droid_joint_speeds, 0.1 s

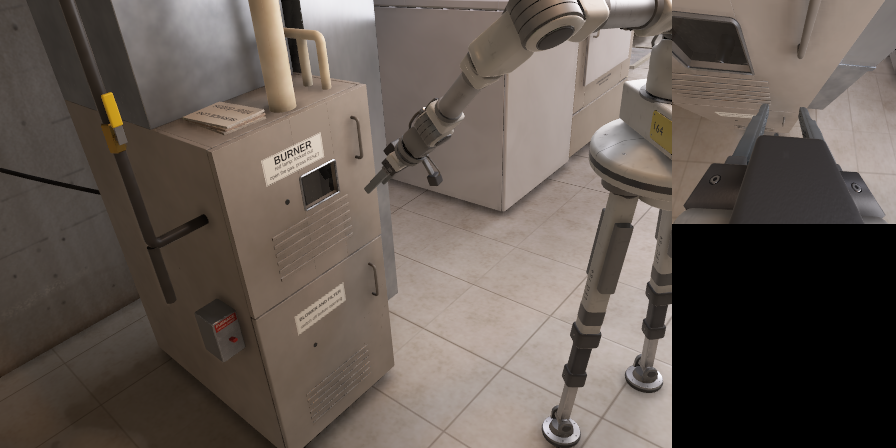R joints -31 76 -47 102 -15 -13 85, 600 -165 730, 50 -50 -71, -71 -71 0, 44. Torso joints 260. Camera 620 1028 1329, 7 -86 -50, -99 0 -13

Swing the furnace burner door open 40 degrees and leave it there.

[0.17, -0.62, 0.02, 0.14, -0.30, 0.20, -0.26, 0.45, -0.001]
